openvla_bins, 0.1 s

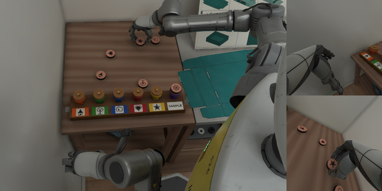R -13 -254 1178, -8 49 87, -94 -34 10, 36, tips 14 23 134, 26 75 135, 6 75 135, -11 44 63. L -163 191 795, -10 18 98, 99 1 10, 104, tips 9 10 133, 25 -112 135, 6 -113 135, -11 -113 131. Base. Camera 1718, 7 -51 -86

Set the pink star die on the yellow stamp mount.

133 141 115 129 122 118 53 128 128 128 128 128 128 128 128 128 128 128 127 128 128 128 128 128 128 255 128 128 128 128 128 128 128 128 128 128 128 128 128 128 128
